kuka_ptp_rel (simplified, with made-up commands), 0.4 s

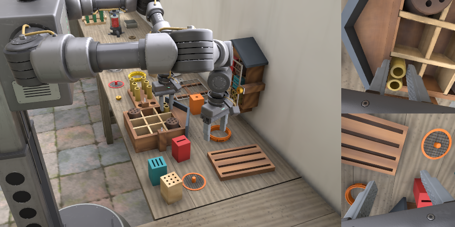R joints 97 20 -116 83 -67 9 34, 581 -197 947, 0 0 -100, -87 -49 0, 74. L joints 92 10 -120 100 -61 -3 94, 476 100 887, 0 0 -100, -99 -11 0, 29. Torso joints 804. Base. Camera 231 -1013 1585, 19 82 -54, 97 -23 0

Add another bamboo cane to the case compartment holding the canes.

R: PTP_REL {A1 0.05, A2 -0.05, A3 0.04, A4 0.14, A5 -0.07, A6 -0.06, A7 0.17}
L: PTP_REL {A1 4.41, A2 3.58, A3 1.76, A4 6.82, A5 -2.16, A6 1.49, A7 -0.62}
